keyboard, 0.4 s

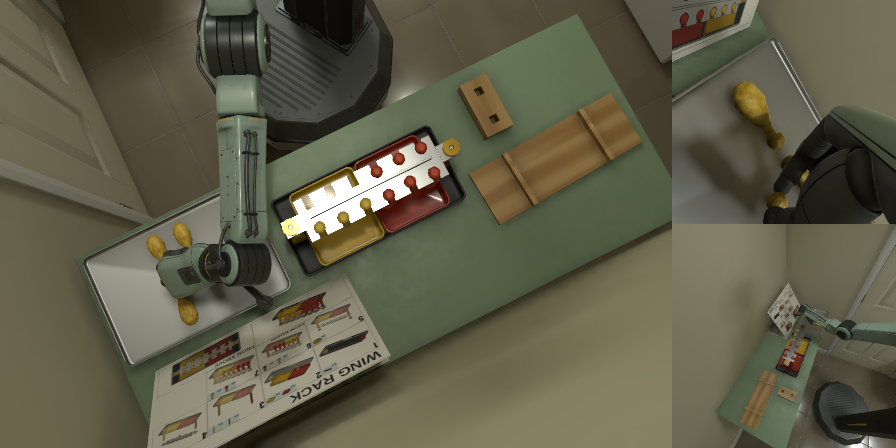R -296 1159 62, -15 91 38, -90 3 -44, 4, tips 20 40 148, 22 73 150, 8 52 85, -13 49 75. Base. Camera 2028, -1 99 12, 100 1 0

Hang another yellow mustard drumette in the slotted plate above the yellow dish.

> r35 x4 thumb 0 2 0 index 0 -1 0 middle 0 0 -4 ring 0 1 -3
